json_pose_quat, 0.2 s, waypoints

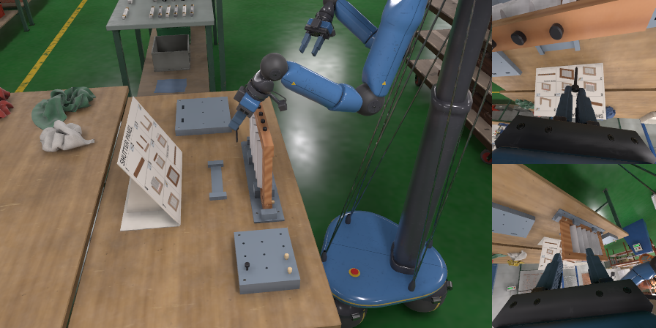R 403 -163 341, 25 69 -68, -94 34 0, 45. L 514 398 313, 52 4 -85, -7 100 0, 12. Base. Camera 121 1463 982, 26 -77 -59, -95 -31 -2
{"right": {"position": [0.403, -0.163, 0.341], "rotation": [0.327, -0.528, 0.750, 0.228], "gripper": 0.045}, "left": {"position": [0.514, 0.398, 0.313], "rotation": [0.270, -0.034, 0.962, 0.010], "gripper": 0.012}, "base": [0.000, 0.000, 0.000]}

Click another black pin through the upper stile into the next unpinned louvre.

{"left": {"position": [0.522, 0.365, 0.331], "rotation": [0.271, 0.005, 0.962, -0.005], "gripper": 0.000}}
